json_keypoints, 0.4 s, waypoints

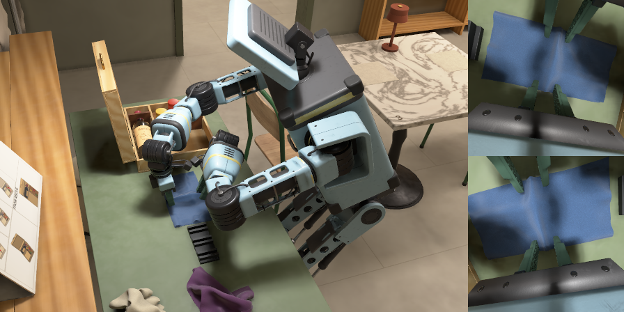R 522 51 15, -15 -2 -99, -16 99 0, 30. L 415 35 16, 38 6 -92, 16 -99 0, 30. Base. Camera 546 1307 1192, -14 -77 -62, -99 16 3
{"right": {"points": [540.6, 53.8, 133.2, 526.2, 26.4, 14.7, 518.1, 75.6, 14.7]}, "left": {"points": [369.3, 27.1, 126.9, 418.6, 10.2, 16.0, 410.4, 59.3, 16.1]}, "base": [0.0, 0.0, 0.000]}

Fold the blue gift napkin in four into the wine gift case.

{"right": {"points": [539.7, 56.1, 130.2, 524.1, 35.4, 11.6, 518.1, 71.3, 11.7]}, "left": {"points": [369.9, 30.0, 126.2, 417.5, 19.9, 15.0, 411.5, 55.8, 15.1]}, "base": [-0.1, 0.4, 0.000]}
